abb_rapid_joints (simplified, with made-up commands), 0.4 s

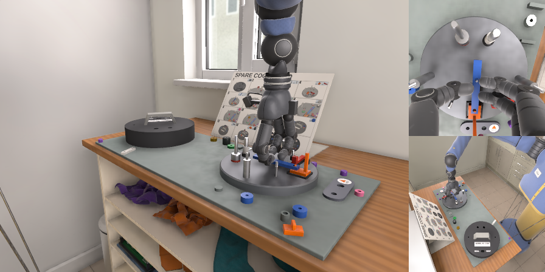R joints 106 40 -118 103 -68 6 131, 781 -250 48, 5 2 -100, 93 35 5, 8, tips 0 -17 159, 15 14 160, -15 14 160. Torso joints 717. Base. Camera 362 -701 278, 43 86 -27, 89 -45 -1
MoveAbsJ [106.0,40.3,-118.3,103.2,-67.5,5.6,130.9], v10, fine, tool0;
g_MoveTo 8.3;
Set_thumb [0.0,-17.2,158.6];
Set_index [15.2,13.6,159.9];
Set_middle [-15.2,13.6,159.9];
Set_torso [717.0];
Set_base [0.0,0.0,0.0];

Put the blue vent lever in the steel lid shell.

g_MoveTo 12.0;
Set_thumb [0.0,-19.8,158.5];
Set_index [15.2,16.1,160.0];
Set_middle [-15.2,16.1,160.0];
